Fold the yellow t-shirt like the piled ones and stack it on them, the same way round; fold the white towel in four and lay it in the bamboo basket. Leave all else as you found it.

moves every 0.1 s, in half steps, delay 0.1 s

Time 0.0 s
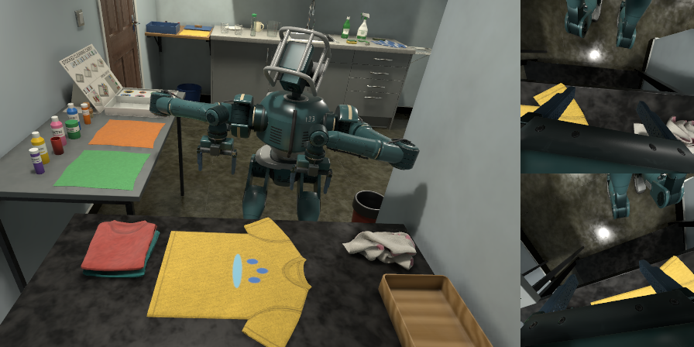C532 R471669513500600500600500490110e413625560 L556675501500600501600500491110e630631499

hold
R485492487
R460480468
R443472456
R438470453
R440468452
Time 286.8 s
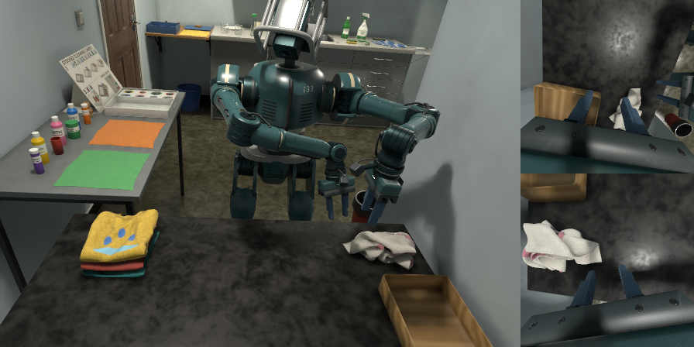C532 R579678465518594470406508467041e497606471 L580638420493600500498499600050e626592481

R533538503496490499500
R533538503498490498497
R533538503498490498500
R531536501498490500500
R524532497
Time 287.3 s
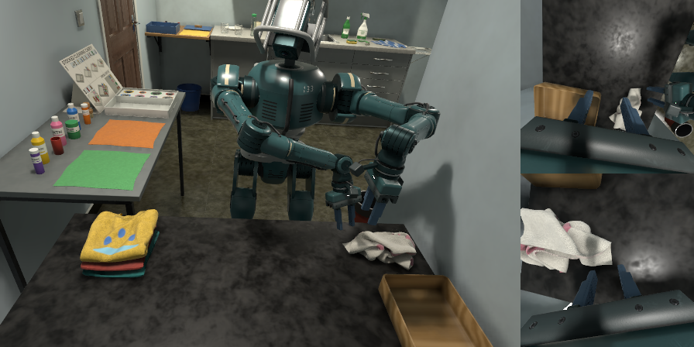C532 R587688465521593470409507458038e505613474 L580638420493600500498499600050e626592481

R518528490
R515526486
R514526489500500498500
R513526487e511534512
R513526487e507534513
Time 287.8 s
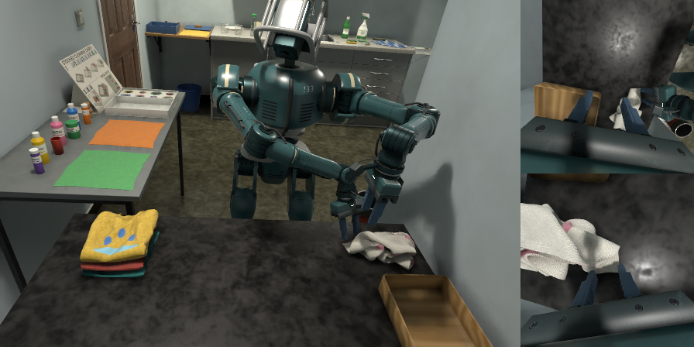C532 R591694463521593470410507457038e508617477 L580638420493600500498499600050e626592481

R510520490
R506516492
R505514493
R505512493
hold
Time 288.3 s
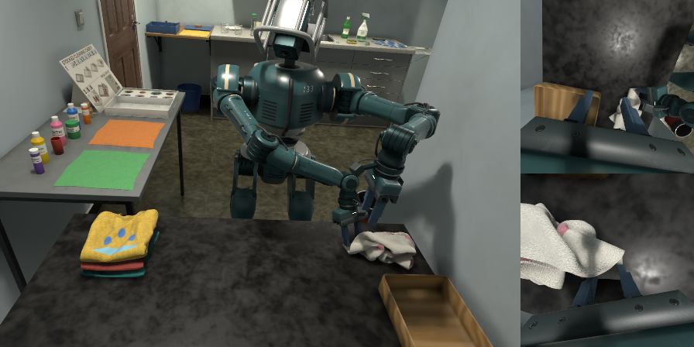C532 R593700460521593470410507458038e511623480 L580638420493600500498499600050e626592481

R502502500
hold
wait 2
R500504500
R502506500
R502508498
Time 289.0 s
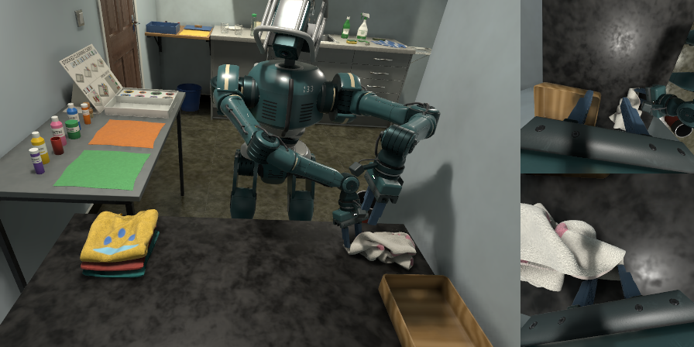C532 R593701460522593470410507458038e511623480 L580638420493600500498499600050e626592481

R502506498e499512504
hold
hold
hold
R500504500
hold
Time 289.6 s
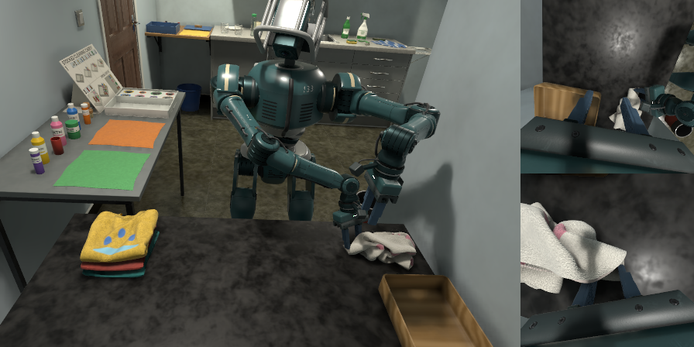C532 R593701459522593470410507458038e511625481 L580638420493600500498499600050e626592481

R500504500
hold
hold
R500506500
hold
R500506500
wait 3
R500506500500500500492
hold
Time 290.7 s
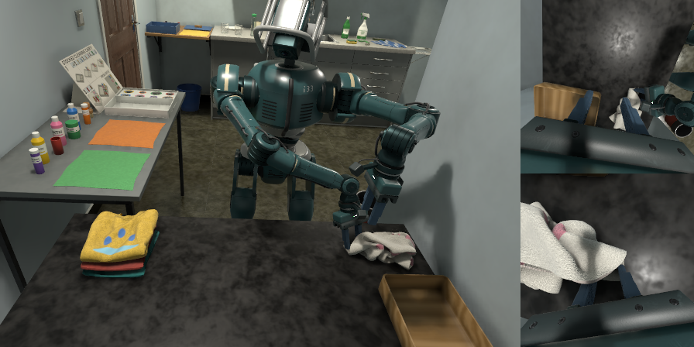C532 R593702459521593469410506457036e511625481 L580638420493600500498499600050e626592481

hold
hold
R500506500502500500495
hold
hold
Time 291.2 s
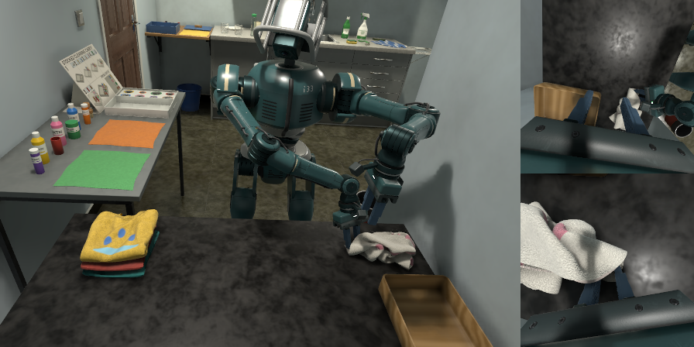C532 R593702459521593469410506457025e511625481 L580638420493600500498499600050e626592481

hold
R502506502500500498493
hold
R500506500502500500500
hold
R500506500502500500494
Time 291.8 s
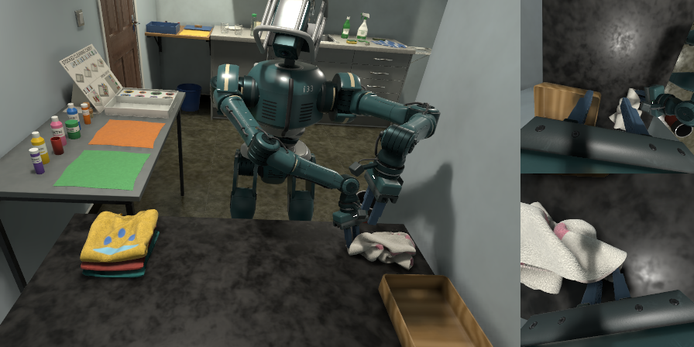C532 R593702459521593469410507457019e511625481 L580638420493600500498499600050e626592481

hold
hold
hold
R500504500500500500493
R500504500500500500493
R498506500
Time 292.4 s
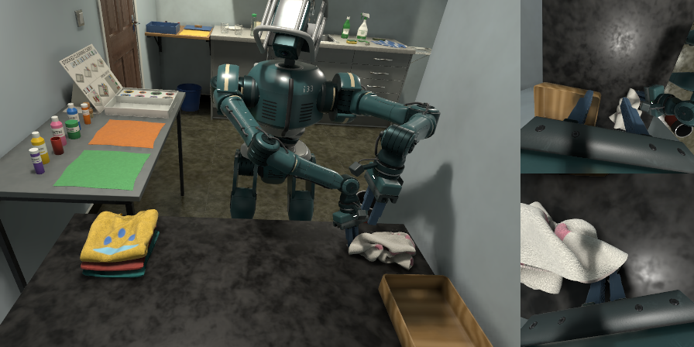C532 R594702459522593469410507457005e511625481 L580638420493600500498499600050e626592481

hold
hold
R498506500500500500490
hold
hold
hold
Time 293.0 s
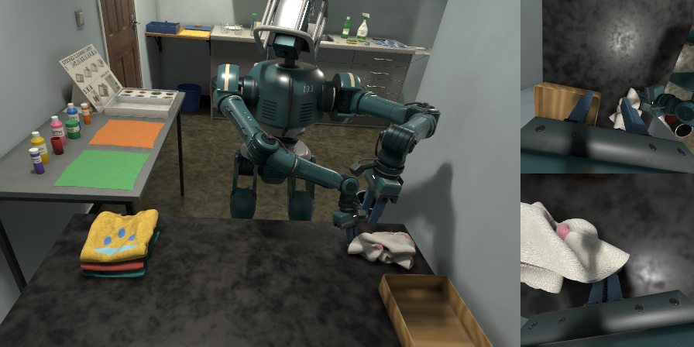C532 R594702460522592469410507457004e511625481 L580638420493600500498499600050e626592481

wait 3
R495500505502500502500
R492494510502498502500
R492490512502496500500
R492486512
R492486512502498498500
R493484514502496498500
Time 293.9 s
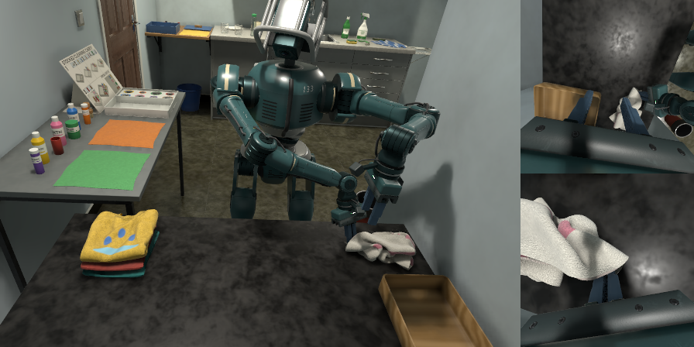C532 R592699462523593470411508455004e508623478 L580638420493600500498499600050e626592481

R487480513500490500500
R481474515498482502500
R477470517499478504500
R477470517499478504500
R477470516499480504500
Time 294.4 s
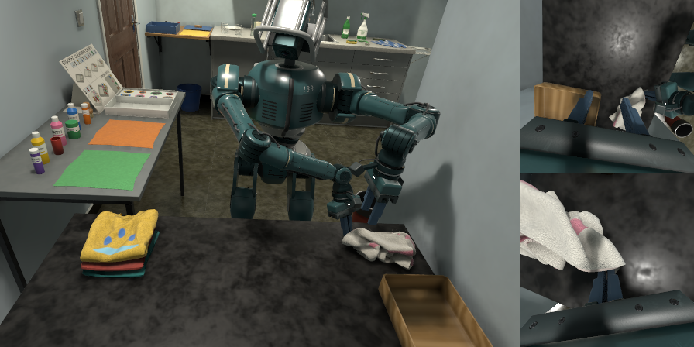C532 R588694466525593472416507446004e503620475 L580638420493600500498499600050e626592481

R477472516498480502500
R474472510498476502500
R473470506499472504500
R474470502501470504500
R474470504500470502500
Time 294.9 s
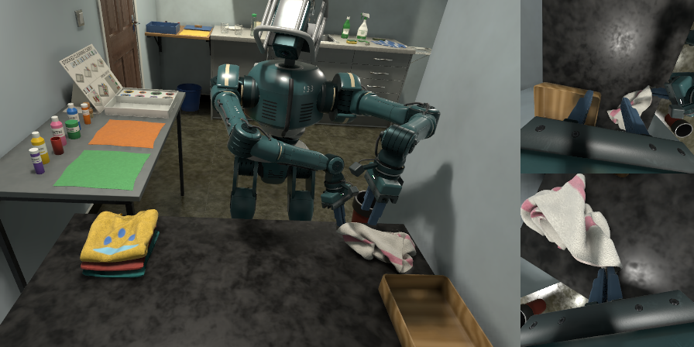C532 R581685469528593477431503428004e493612470 L580638420493600500498499600050e626592481

R472472504500470502500
R470472503501470504500
R472472502501470504500
R472470502500470502500
R471472500500472502500
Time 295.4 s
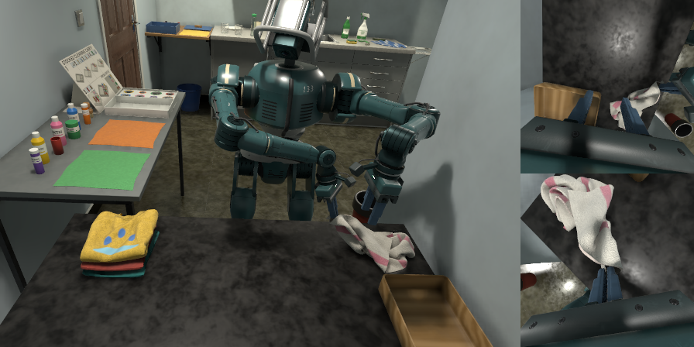C532 R575678470531594485451502413004e486607468 L580638420493600500498499600050e626592481

R469472497500474500500
R468474495500474500500
R468474495502472500500
R468474495502472500500
R468472495500474500500
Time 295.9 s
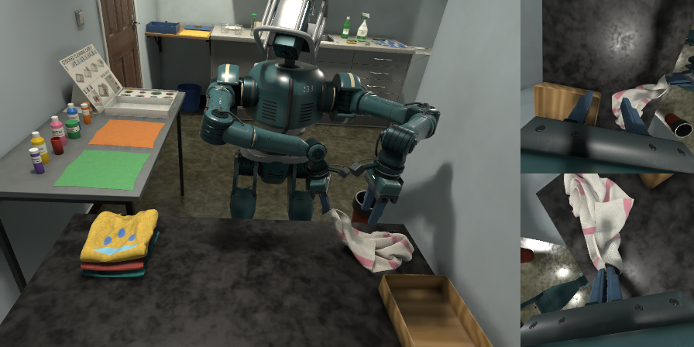C532 R566670469534594495476503403004e473602467 L580638420493600500498499600050e626592481

R468474495500474500500
R470476496502476500500
R481484498502484500500
hold
hold
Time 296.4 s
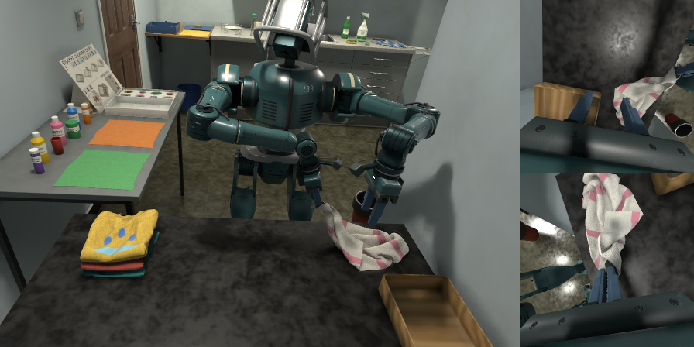C532 R559664468534594501494504400004e466601467 L580638420493600500498499600050e626592481

hold
R500500498
hold
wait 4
B500498500
B500492500
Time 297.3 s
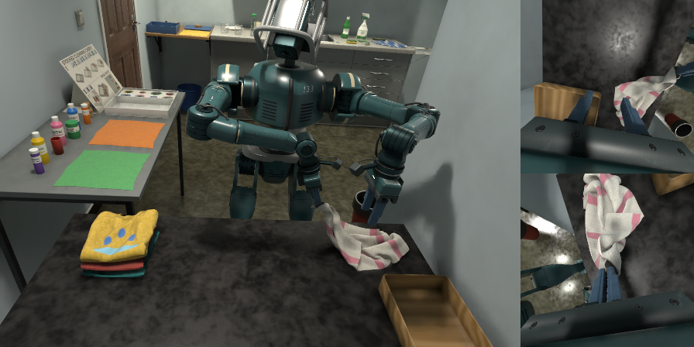C532 R559664468534594502494504400004e466601467 L580638420493600500498499600050e626592481

B500485500
B500477500
R498500500 B499472499
B499468499
B499466499
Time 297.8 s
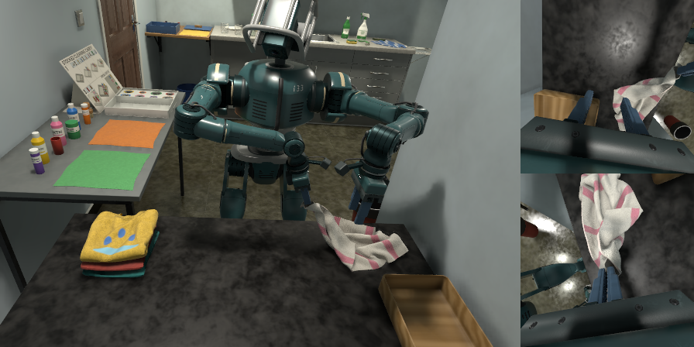C532 R548665468534594502494504400004e457601467 L569639419493600500498499600050e617592481

B500466500
B500468500
B500471500
L502500500 B500475499
B500480499
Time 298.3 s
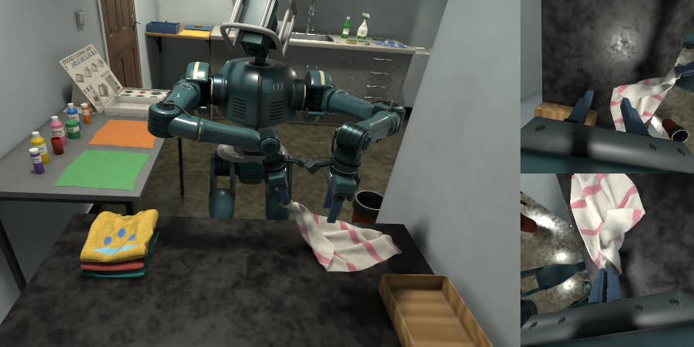C532 R530664467534594501494504400004e437601467 L551638419493600500498499600050e598592480

B500487500
hold
hold
hold
hold
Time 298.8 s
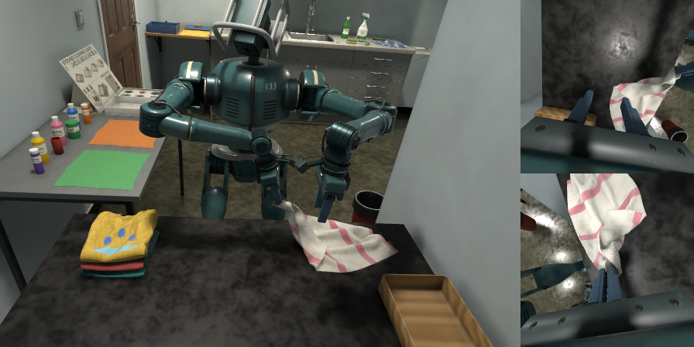C532 R527665467534594502494504400004e434601467 L548638419493600500498499600050e594592480

hold
hold
hold
L510524518500506500497
L518548535500510500496
L524560544502512502500
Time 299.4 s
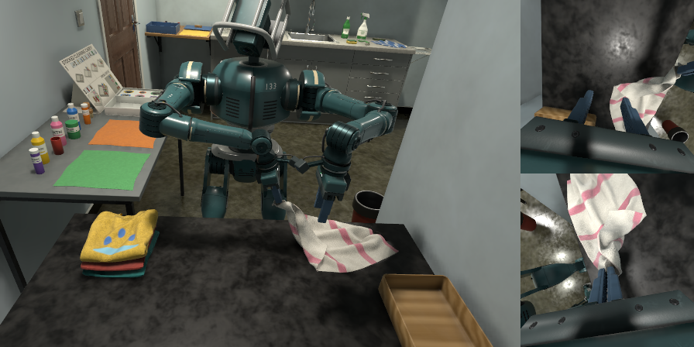C532 R527664467534594501494504400004e434601467 L548640420493600500500500600050e596593481

L524558542502514502500
L524558542502514500500
L524560542500514500496
L522558542500512502500
L522558542502512502500
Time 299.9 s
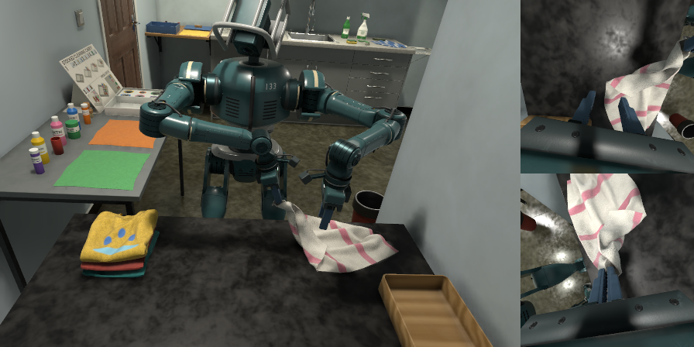C532 R527665467534594502494504400004e434601467 L556657432492600502513499599042e609602490

L520558541502514502500
L519560537500516502497
L516560535498516502500
L516560535498516500500
L516558535498516500500
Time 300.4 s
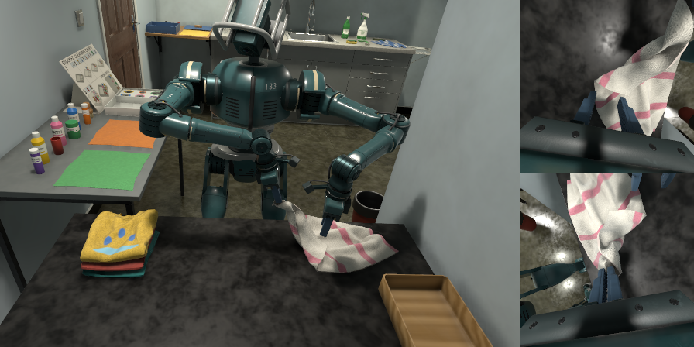C532 R527665467534594502494504400004e434601467 L560673443491600504526499596039e615608497

L516558535500516502497
L516558535500516502500
L516558533498514500500
L507546523498510500500e507508511
L503534512
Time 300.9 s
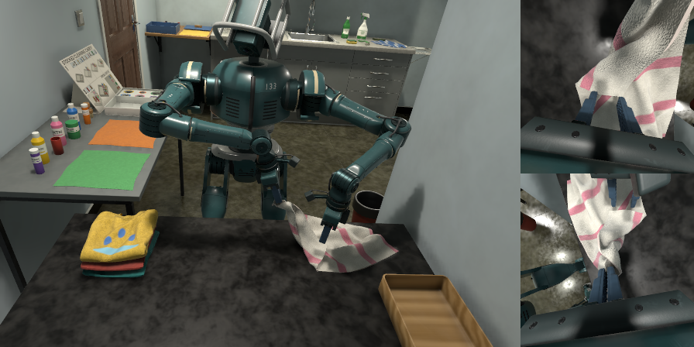C532 R527665467534594501494504400004e434601467 L564687451491599504539500592036e619613503

L499526504
L499528506
L499528506
L499528506
L498524502
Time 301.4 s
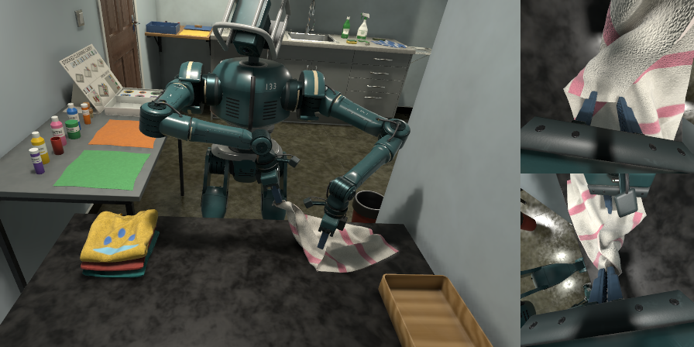C532 R527664467534594501494504400004e434601467 L565696454491599504540500592036e619615503

L500520500
L500518500
L500516500
hold
hold
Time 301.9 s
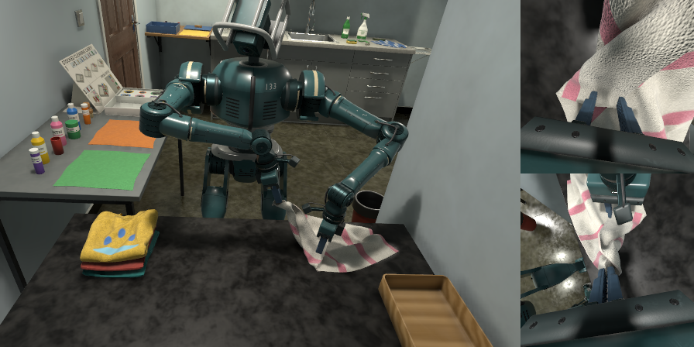C532 R527664467534594501494504400004e434601467 L564700454490599504540500592036e618617503

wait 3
L500504500
L500508500
L500510500
L500508500
hold
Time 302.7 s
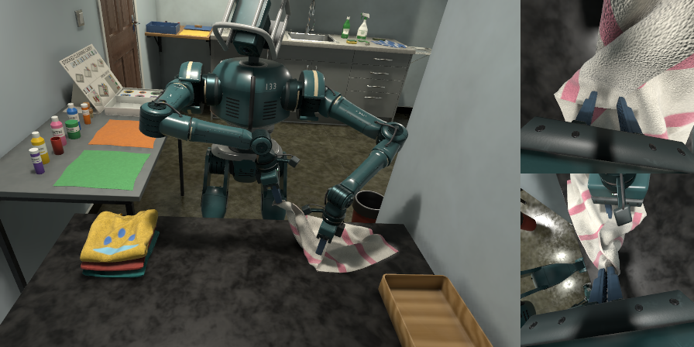C532 R527664467534594501494504400004e434601467 L564701454490599504540501592036e618618502

hold
L500506500502500500493
hold
hold
hold
L501504504502500500495
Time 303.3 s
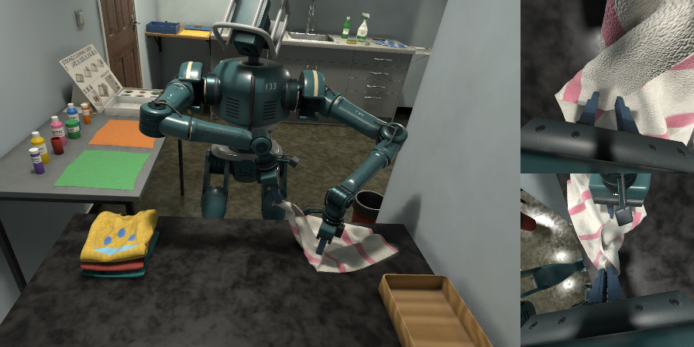C532 R527665467534594501494504400004e434601467 L564701454490599504540501592029e617618502

hold
hold
hold
L501506504502500500493
hold
hold
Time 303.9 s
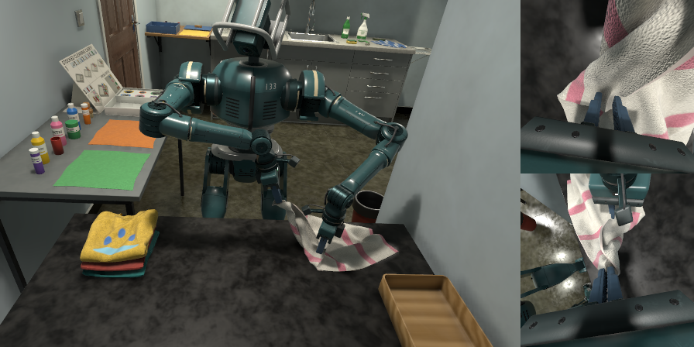C532 R527665467534594501494504400004e434601467 L564701454490599504540501592018e617618502

hold
L501506504502500500495
hold
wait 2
L500506502502500500493
L500506502502500500493
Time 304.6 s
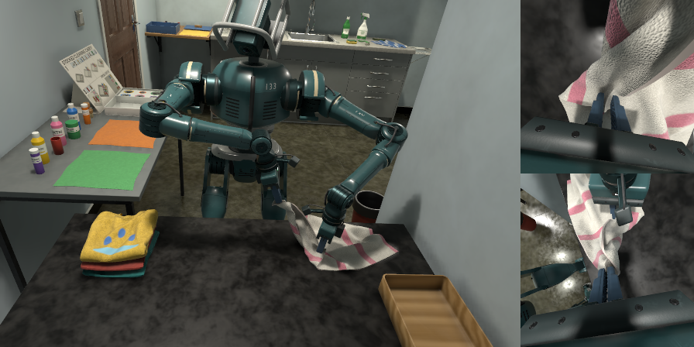C532 R527664467534594501494504400004e434601467 L564701454490599504540501592009e617618502

hold
hold
hold
L501506504500500500490
hold
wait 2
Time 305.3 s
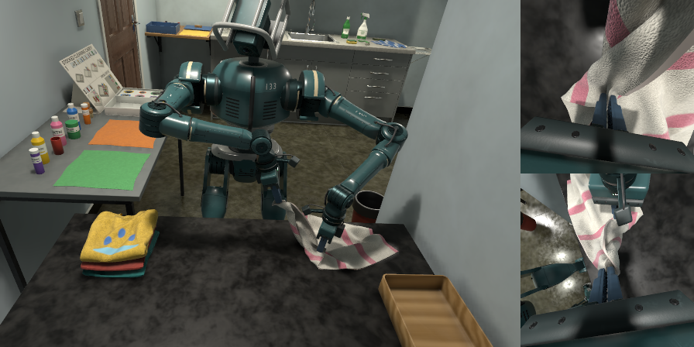C532 R527664467534594501494504400004e434601467 L564701454490599503540501592005e618618502

hold
L503494503502496500500
L505484503504494501500
L505478503502494502500
L504476501502494502500
L504472501501492504500
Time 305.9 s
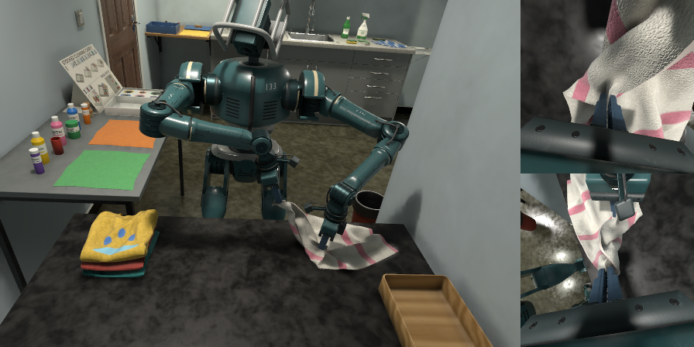C532 R527665467534594502494504400004e434601467 L565697454489599505536500593004e619616504

L507468503499488504500
L510468506497486505500
L510468506497486505500
L510470506497488507500
L509472504497488507500
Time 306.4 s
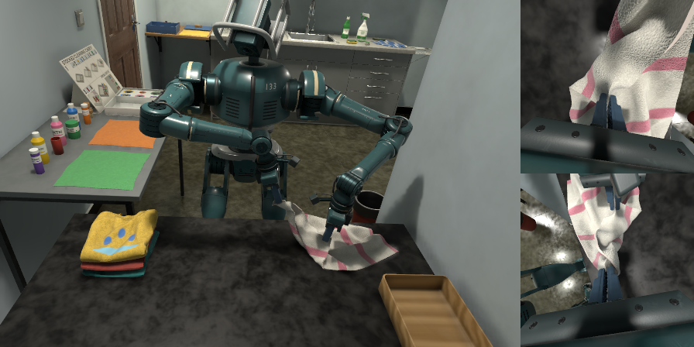C532 R527664467534594501494504400004e434601467 L567690455485599501527503596004e622614508

L505482503
L502492500
hold
hold
hold
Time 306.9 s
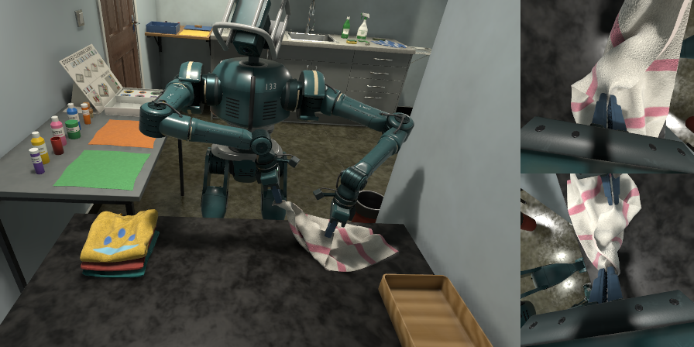C532 R527664467534594501494504400004e434601467 L568687456483598500523504597004e624612511

L500500500500498500500
hold
hold
R484490500498498500500 L493476504500494500500
R469480499498496500500 L485452507502488500500
R460474497498494500500 L480440511502484498500
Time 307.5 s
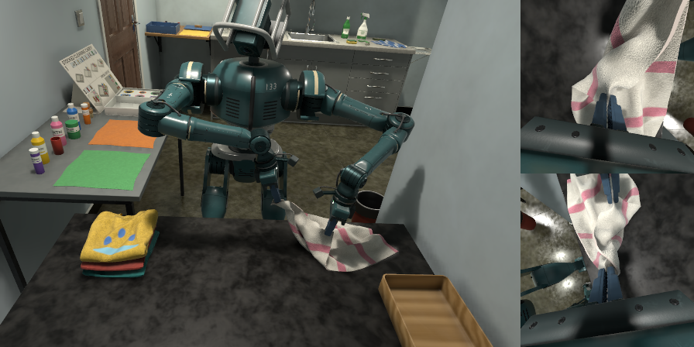C532 R524662467534594501495503400004e431599467 L567682456483598499518504598004e625611512

R460476497498494502500 L482442510503484497500
R463476498498494502500 L481442508504484499500e499478494
R460474497498494502500 L481440508504484499500e498472492
R457470493498496502500 L476436512502486500500e499476494
R456466487498496502500 L471432515502490500500
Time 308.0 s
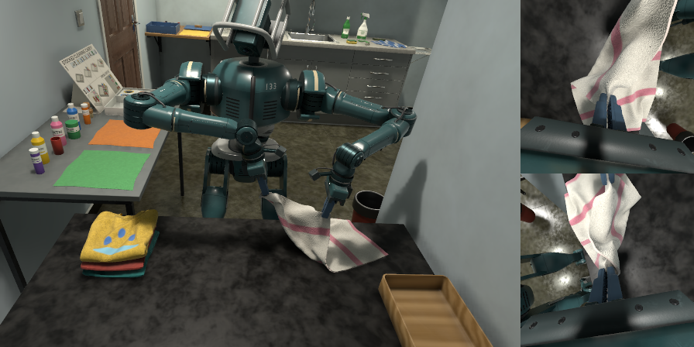C532 R514657466533595501500501400004e423596469 L562668458485599499505501600004e625606511

R456462485 L467430516502492498500
R454464486498498502500 L467430516502494498500
R454464486498498502500 L467430516502494500500
R456462487500496502500 L468430513502494500500
R459456493 L468436511
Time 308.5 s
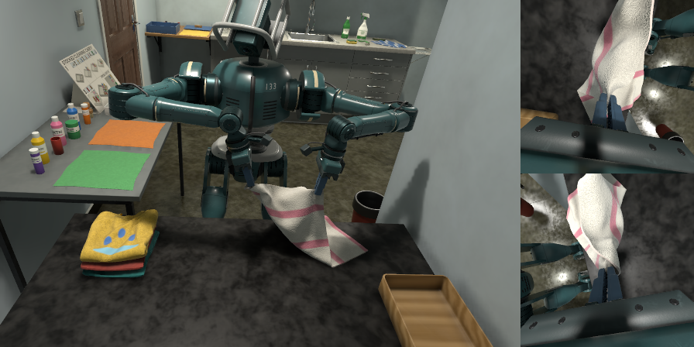C532 R502647463531595501502500400004e412592473 L554649462486599499499500600004e623601507

R465450500 L471444507
R468448505 L473448506500498500500
R468448505 L474448504
R466448506e472472523 L475448506e483470481
R468446505 L473446506
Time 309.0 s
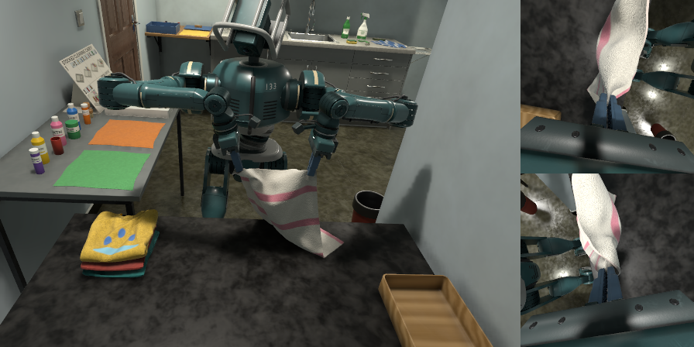C532 R492632463531595501503500400004e402586479 L546633464486599499497500600004e618593501

R468448505 L473446506
R468448505 L472446504
R468444503498500500500 L474444504
R468440503 L474440504
R470438503 L476438503
